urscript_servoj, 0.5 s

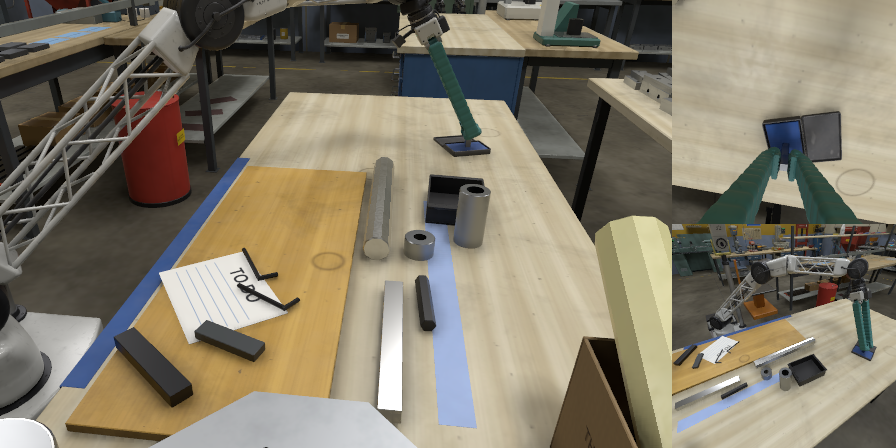R joints -40 45 46 -18 66 39, 1053 695 938, 48 4 -88, -9 100 0, 12. Torso joints 166. Camera 848 -706 1379, -10 87 -48, 99 12 1
servoj([-0.7052, 0.7808, 0.7999, -0.3094, 1.1559, 0.6863])
rq_move(238)
set_torso([0.166])

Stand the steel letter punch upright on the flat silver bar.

servoj([-0.7003, 0.7723, 0.7428, -0.2992, 1.2169, 0.6601])
rq_move(255)
